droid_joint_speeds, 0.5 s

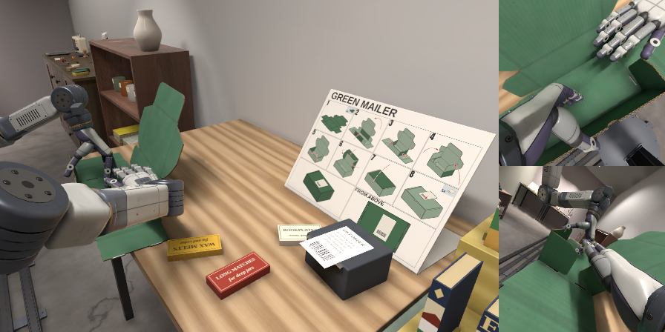R joints 34 52 -67 86 141 -50 -102, 439 -146 826, -1 53 -85, 7 84 53, 28, tips 56 104 74, 27 143 97, 4 150 106, -18 145 97, -40 123 85. L joints 15 13 -33 110 30 -99 35, 394 35 843, -51 -18 -84, -85 24 47, 89, tips 17 9 123, 20 -94 127, 4 -96 126, -12 -94 121, -28 -96 106. Torso joints 753. Base. Camera 209 -900 1293, 56 70 -44, 78 -63 0

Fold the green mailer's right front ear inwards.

[-0.13, 0.03, 0.02, 0.09, -0.01, 0.08, -0.06, 0.71, 0.000, 0.000, 0.000, 0.000, 0.000, 0.000, 0.000, 0.000, 0.000, 0.000, 0.000, 0.000, 0.000, 0.000, 0.000, 0.01, -0.01, 0.00, -0.02, 0.00, 0.01, 0.00, 0.23, 0.000, 0.000, 0.000, 0.000, 0.000, 0.000, 0.000, 0.000, 0.000, 0.000, 0.000, 0.000, 0.000, 0.000, 0.000, 0.000, 0.000, 0.000, 0.000]
